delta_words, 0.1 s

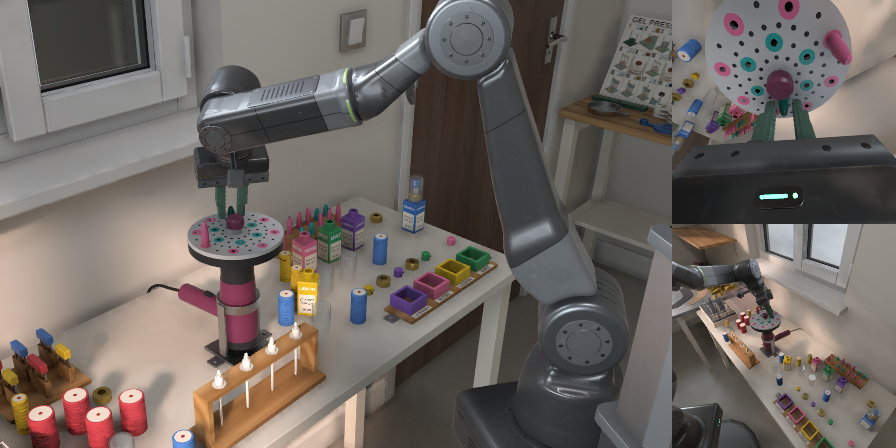R -160 570 1151, -8 95 30, -96 1 -27, 21. Base. Camera 831, 1 46 89, 100 -2 0

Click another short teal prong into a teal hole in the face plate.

R left 4 up 9 away 22 tipaway 0 B500500500
